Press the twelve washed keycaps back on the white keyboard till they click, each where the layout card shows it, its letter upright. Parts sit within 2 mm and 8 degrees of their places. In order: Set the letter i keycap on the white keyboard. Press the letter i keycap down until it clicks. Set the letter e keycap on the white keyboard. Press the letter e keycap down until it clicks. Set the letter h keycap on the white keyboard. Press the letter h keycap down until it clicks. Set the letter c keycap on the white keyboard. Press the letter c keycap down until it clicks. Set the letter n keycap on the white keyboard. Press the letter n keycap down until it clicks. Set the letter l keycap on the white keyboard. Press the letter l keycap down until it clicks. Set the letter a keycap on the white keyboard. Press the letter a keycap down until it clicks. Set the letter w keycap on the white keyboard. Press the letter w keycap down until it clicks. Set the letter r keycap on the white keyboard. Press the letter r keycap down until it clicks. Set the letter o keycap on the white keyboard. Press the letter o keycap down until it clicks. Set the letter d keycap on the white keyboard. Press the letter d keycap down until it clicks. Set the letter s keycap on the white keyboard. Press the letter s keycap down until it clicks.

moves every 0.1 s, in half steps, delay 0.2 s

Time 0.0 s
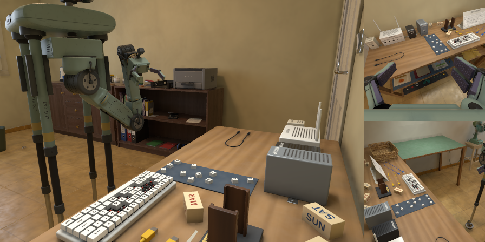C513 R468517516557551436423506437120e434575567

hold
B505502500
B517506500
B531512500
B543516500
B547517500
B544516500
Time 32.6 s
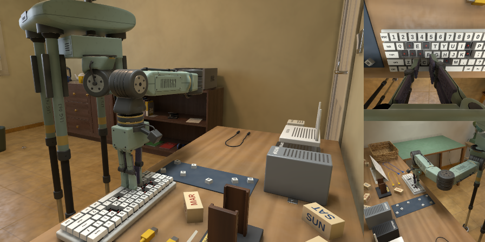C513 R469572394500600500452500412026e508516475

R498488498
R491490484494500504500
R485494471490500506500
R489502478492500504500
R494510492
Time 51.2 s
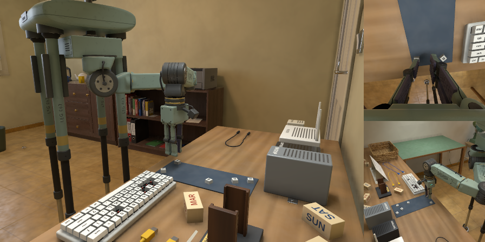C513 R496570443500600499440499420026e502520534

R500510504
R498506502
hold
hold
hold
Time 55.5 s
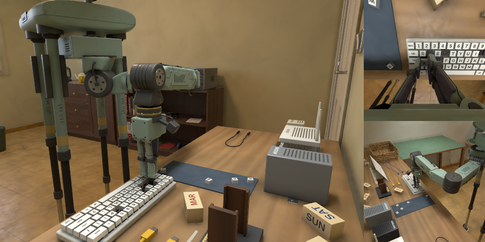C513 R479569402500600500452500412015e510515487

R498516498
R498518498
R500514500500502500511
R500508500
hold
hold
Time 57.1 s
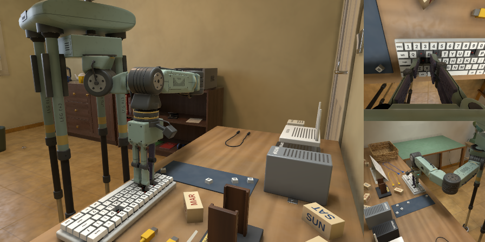C513 R477572397497600495452494413026e510518485

hold
R498518498
hold
R498514498
R498496498
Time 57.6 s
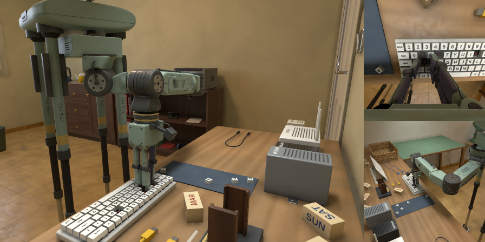C513 R477573398498600495452495413026e510518485

R500478498498496502500
R508470502498480502500
R518476507500462500500e501480514
R530482509502442500500e501476518
R540482512502426500500
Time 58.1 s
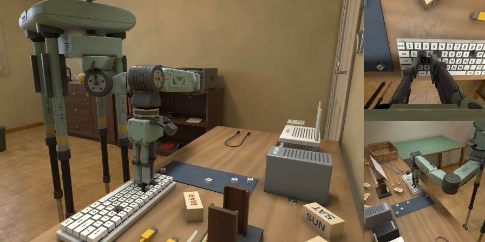C513 R478568398498600494461494408026e510516486

R547482514502416500500
R549486514502414500500e501482524
R549490514502414500500e499480518
R549494516502412500500e499486518
R549498516502412502500e499490516
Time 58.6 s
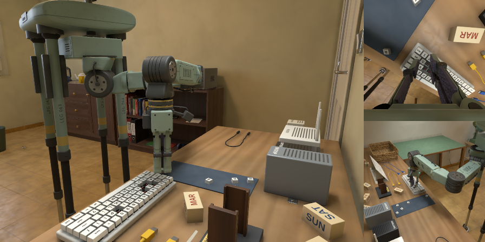C513 R491564402502600496541496409026e510511492

R553498516502410502500
R551500516502412500500
R549504516500412500500e499496516
R551508516500412500500e499496516
R551512516500410502500e499498514
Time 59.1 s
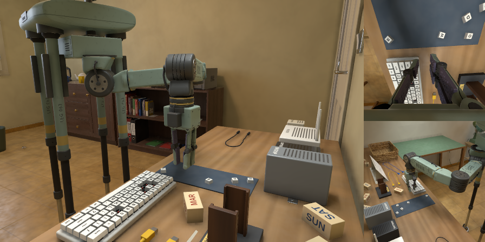C513 R504563406502600499592498461026e510509497

R547518514500410502500e500502512
R545522514500412502500e499504514
R538524512500424500500
R528526509500434500500
R514522505500452500500
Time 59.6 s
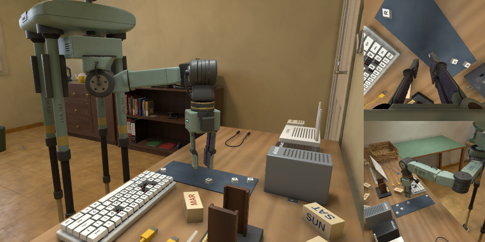C513 R517568410500600500591500542026e510510500

R508518502500468500500
R504512500498484500500
R502510498
hold
R500502498
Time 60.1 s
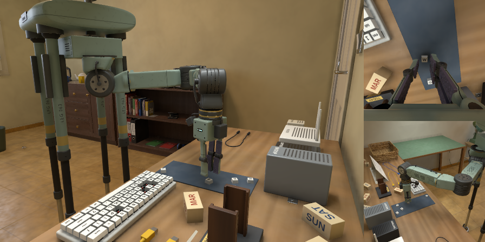C513 R520573411500600500572500569026e510513501

hold
hold
R500512500500502500500
R500522502500504500500
R500522502
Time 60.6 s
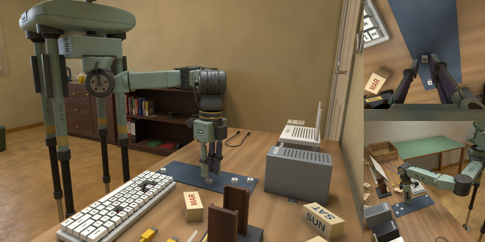C513 R520574410500600500573500569026e510514501

R500516500500500500485e500502500
R500510500
R500506500
hold
hold
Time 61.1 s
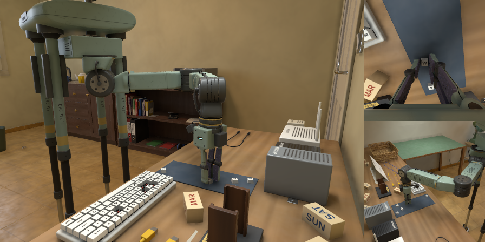C513 R520578411500600500573500568016e510515501

hold
R500500500500500500495
R500500500500500500504
hold
hold
R500484500
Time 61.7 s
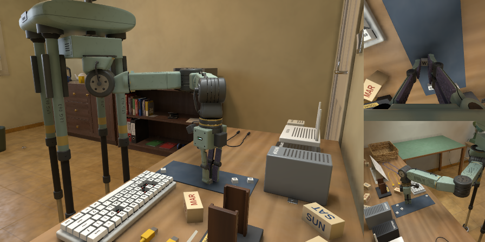C513 R520578411500600500573500568015e510515501

R500470500500504500500
R494468498500520500500
R488476496500538500500
R478476491500558500500e500486490
R470474489502572500500e498480488
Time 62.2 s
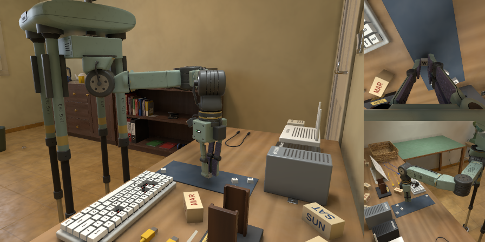C513 R519572410500600499583500556015e510513500

R465474487500582500500e499484486
R461478486500586500500
R459478484500588500500
R457484484500586500500e501498480
R455488482500588500500e501498482
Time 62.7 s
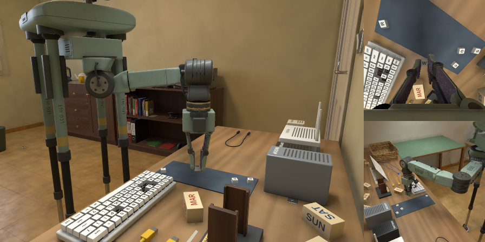C513 R509566407500600500599500483015e510510497

R455492484500586500500e501502480
R455494482500588500500e499502474
R455494482500590500500e499502474
R455498484500588502500e499508474
R453502482500588502500e499506474
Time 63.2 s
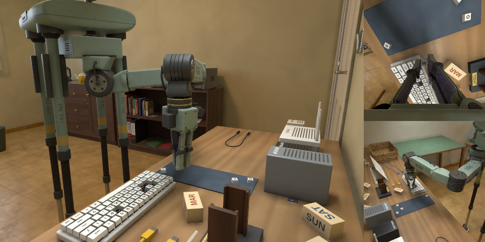C513 R497563402500600500554500416015e510510491

R453508482500588500500
R455510484500588500500
R463512486500576500500
R472514489500562500500e499506484
R480516493500546500500
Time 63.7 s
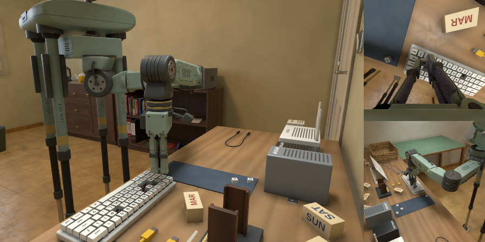C513 R485565397500600500476500403015e510514484

R488514496500532500500
R496512498500516500500
R500508500
R500504500
R500502500
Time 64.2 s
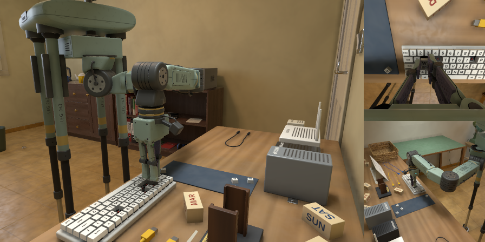C513 R482568396500600500452500412015e509515482

hold
hold
R500508502
R500516502
R500518500
R500514500500500500511
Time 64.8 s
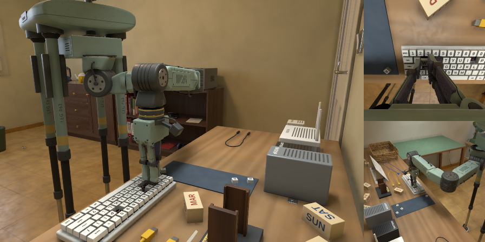C513 R482570397500600500452500412015e509516482

R500508500
hold
hold
hold
R500494500
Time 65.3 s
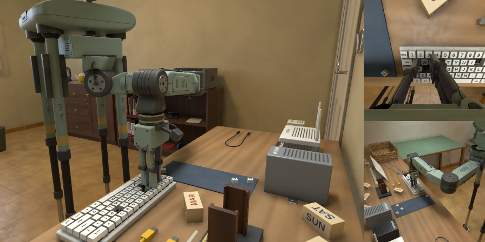C513 R482572397500600500452500412026e509518482

R498488498498500500500
R491490484494500504500
R485496471490500506500
R491502478492500504500
R496508492e500502500
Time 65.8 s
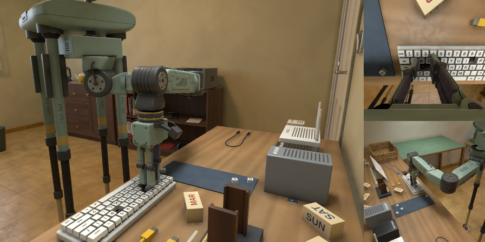C513 R480571393498600496452496412026e509518481

R498518500e500500500
R500524500
R500522500
hold
hold
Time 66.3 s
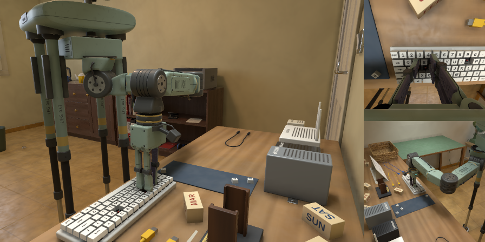C513 R479572392498600495452494412026e509519481

R500498498
R500478502
R503464520500490502500
R506462540500478500500
R513470569502468498500
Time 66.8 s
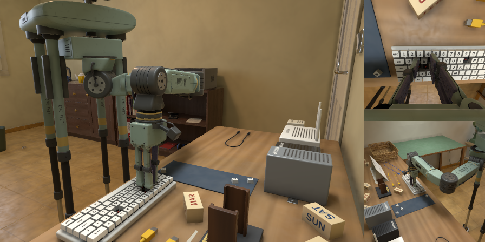C513 R479568394497600495455494411026e509517482

R518478589504460498500e504480586
R520490605506454500500e500486600
R520506607506452500500e494500602
R518524593506458500500e490512592
R513536571506464500500e489514568
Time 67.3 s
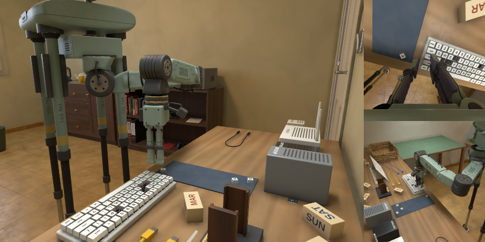C513 R484564418500600497491497400026e510514506

R508538544504472500500e492514544
R503532524502482502500e493512520
R500520508502492502500
R498512502
R498506500
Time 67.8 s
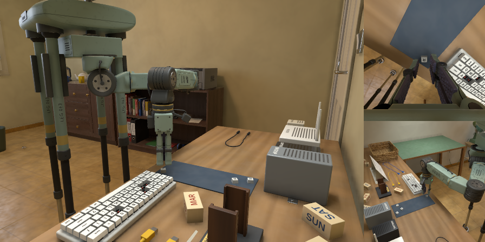C513 R486572429500600500513500401026e508518517

hold
hold
R500512498
R498522498
R498522498
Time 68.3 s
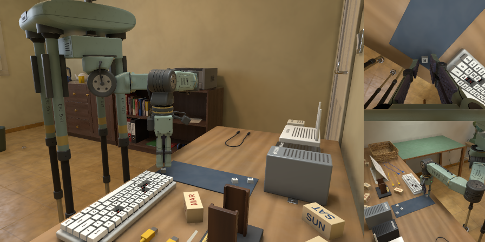C513 R486574429499600500513500401026e508519517

R500516500500500498485
R500510500
R500504500
hold
hold
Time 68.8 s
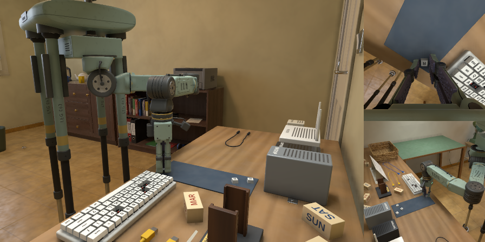C513 R486578429500600500513500401016e508521516

hold
R500500500500500500495
R500500500500500500504
hold
hold
R500484500
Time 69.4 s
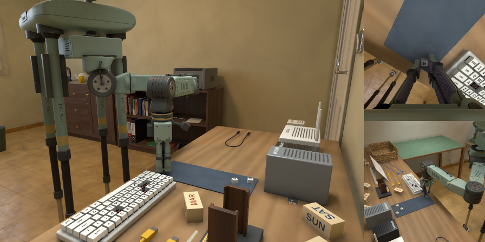C513 R486578429500600500513500401015e508521516

R500468500500496500500
R498468494500480500500
R497476484500462502500e505482480
R495474472500442500500
R493472464500428500500
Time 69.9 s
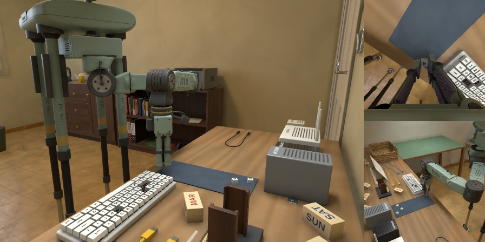C513 R485572427500600500528500404015e508517514

R490472456500418500500e508474454
R490474450500412500500e506470448
R490480448500410500500e504476446
R488484445500410500500e502478444
R488490445498412500500e500480448
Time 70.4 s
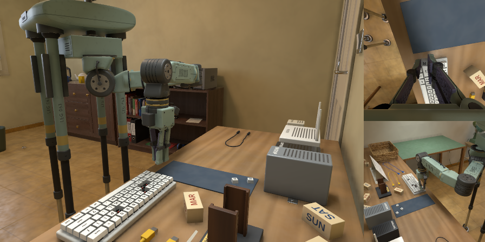C513 R483565415500600500587500451015e510511501

R488492445498410500500e496478444
R490496446500412500500e496482448
R490500446500412500500e494488446
R488504443498410500500e492488446
R488508447498414500500e490486450
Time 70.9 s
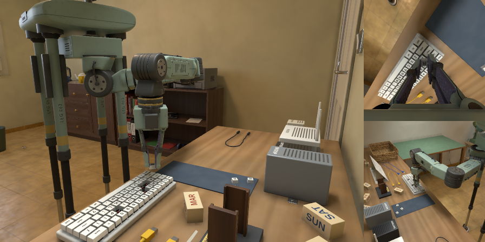C513 R479563398500600501592500540015e509505485

R490512454498422500500
R493516464500436500500
R495516476500452500500
R496514488498468500500
R498512496498484500500
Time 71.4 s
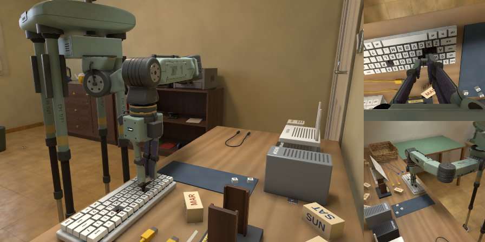C513 R477567388500600501554500584015e507504474

R500510500
hold
R500502500
hold
hold
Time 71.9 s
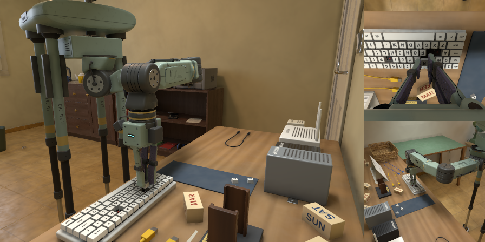C513 R477569388500600500548500588015e507506474

R500508500
R500516502
R500518502
R500514502500500500511
R500508500
hold
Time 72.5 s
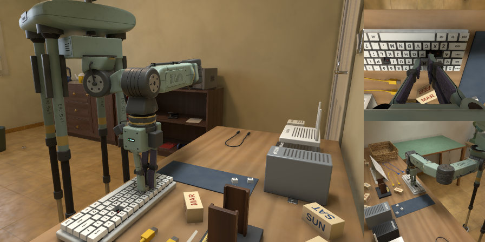C513 R477572388500600500548500588017e507508474

hold
hold
R500494500e498490498
R502488504502500498500e498484500
R509490516506500496500e498482502
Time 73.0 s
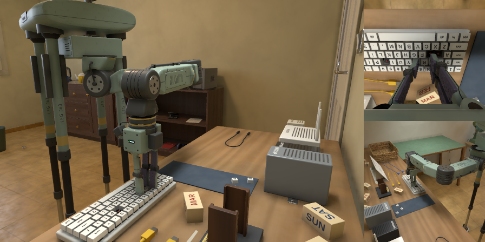C513 R477572388500600500548500588026e507507474

R515496527510500494500
R511502520
R504508506
R500518500
R500524500
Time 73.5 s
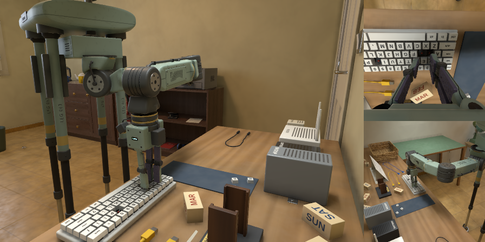C513 R479571392503600505548494588026e507504475

R500522502
hold
hold
R502496504
R506476504
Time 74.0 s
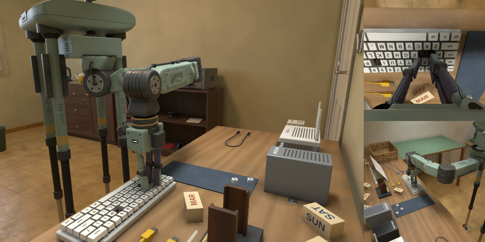C513 R479573392502600503548496588026e507506475

R524466503502502498500
R550466506500504498500
R578474511500504498500e505486534
R602478514498506498500e504488538
R615484517496506498500e505494536
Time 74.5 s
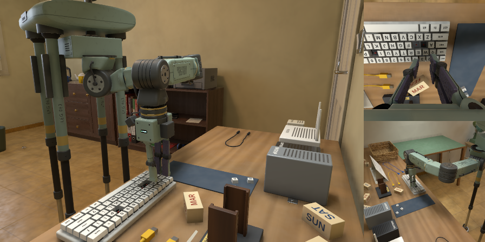C513 R490565394504600504550495587026e508503479

R623494517496506498500
R625504517498508496500
R623514517498508496500e503514520
R603526514496506496500e504516512
R584534511496506496500e504520508
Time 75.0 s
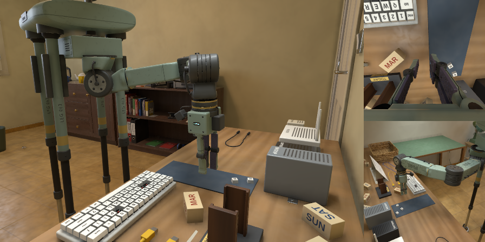C513 R523565398505600501556496583026e509504487

R554534506
R532532503498502498500
R514524501
R506512498
R502504498
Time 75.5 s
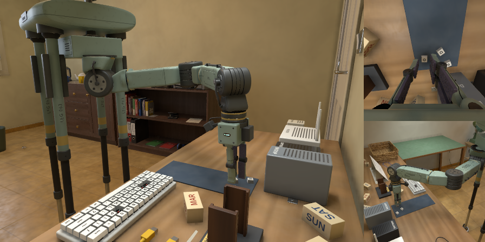C513 R537573400506600499558497581026e510509488

hold
R500502500
hold
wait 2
R498510498500498500500
R498522498
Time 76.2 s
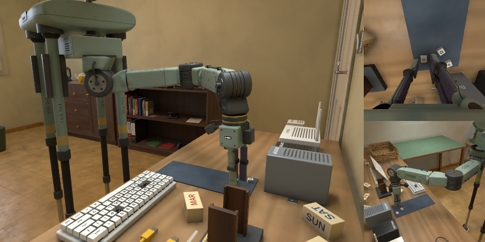C513 R537573400507600499558497581026e510510488

R500524500500498500500
R500516500500498500485
R500508500
R500504500
hold
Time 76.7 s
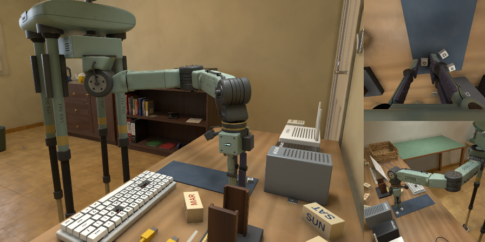C513 R537578400507600499557497582017e510512487

R500502500
hold
R500502500500500500495
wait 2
R500486500
R496470502500502500500
R478464507500512500500e500478512
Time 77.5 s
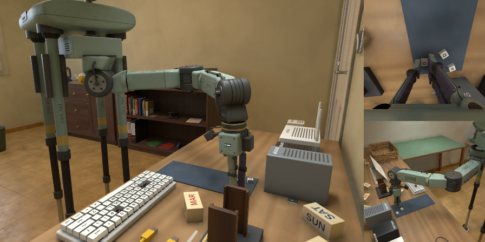C513 R537578400507600499557496582015e510512487

R455470512500526502500e499474526
R428470507502540502500e499482524
R408468498502550504500e499488514
R393470484502558504500e498486494
R389474471502560504500e497488474
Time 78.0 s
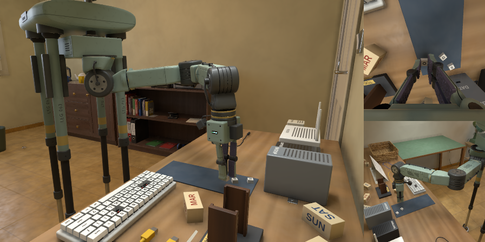C513 R525569401506600498574497567015e510507492

R390482457502558504500e496494454
R390486447502560504500e494498440
R396492444504560502500e491502430
R398496438504560502500e485502419
R401502432502560502500e480504413
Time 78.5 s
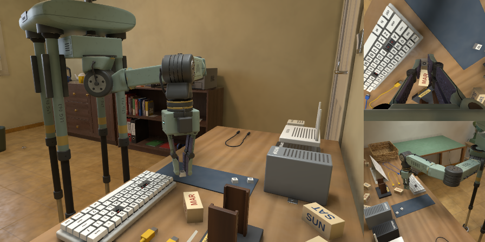C513 R495563391502600497599498517015e508505479

R409506430502556502500e474506411
R421512433502552502500e471512417
R438516441500544500500e471514427
R462518456500532500500e478510451
R479518467500520500500
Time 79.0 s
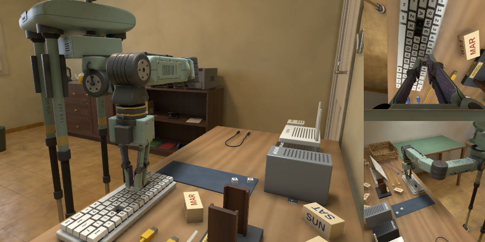C513 R470565373500600500593500464015e501507456

R493514484498510500500
R498510496
R500504500
R500502500
hold
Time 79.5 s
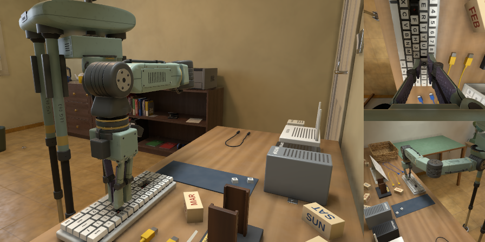C513 R466569367500600500588500452015e499509452

hold
R498508500
R498516500
R498518500
R500514500500498500511
R500508500
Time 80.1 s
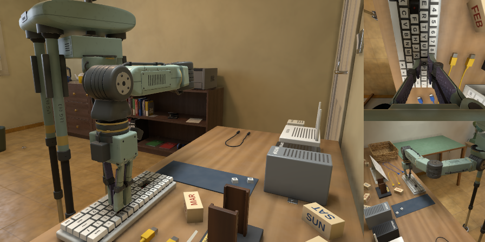C513 R466571367500600500588500452015e499510451

hold
hold
hold
R500494500
R502488500
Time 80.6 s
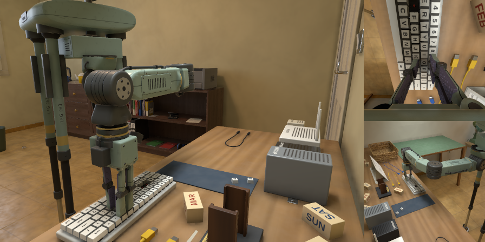C513 R466572367500600500588500453026e499511451

R516490491496500496500
R529494483494500490500
R522502489
R508510496
R502520500
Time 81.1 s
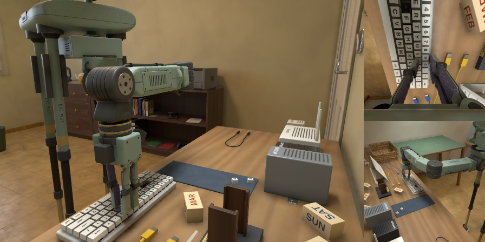C513 R470571365505600498588495453026e499510451

R500524500e500502500
R500522500e500502500
R502520500500500498500
hold
hold
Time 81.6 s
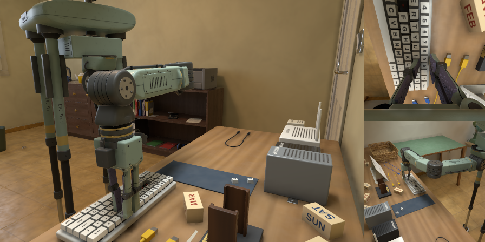C513 R470572365504600497588495452026e499510451

R502498498
R506478500
R521468513500496500500
R541470530500490500500
R566476545500484500500e526486557
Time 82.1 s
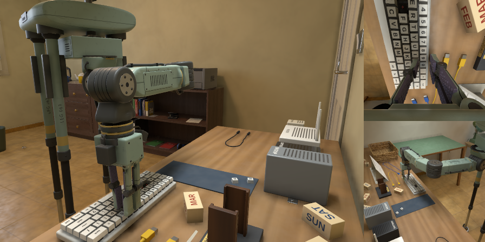C513 R472569366505600498588495453026e499509453

R584480556500482502500e529484573
R597482566500478502500e529490579
R597488568502478502500e523494575
R601494568502478502500e519496573
R601498568502478502500e515502571
